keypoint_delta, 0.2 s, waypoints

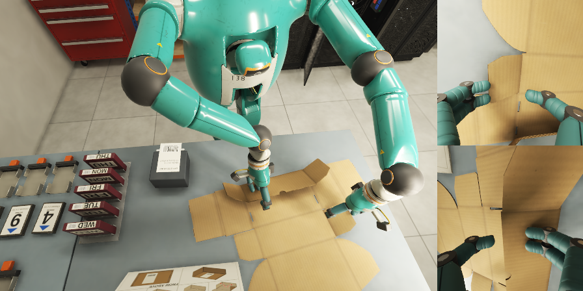R 111 680 222, 10 92 -37, -25 39 89, 44, tips 0 -31 129, 12 30 129, -12 30 129. L 352 675 170, -14 99 -5, -96 -14 -25, 51, tips 0 31 130, 12 -37 132, -12 -37 132. Base. Camera 717, -3 85 53, 100 3 0

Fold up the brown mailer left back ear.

R500512499503495491500503505t500499500i500513507m500504505 L479489494489491498463500491t500499500i500514496m500514497 B500500500
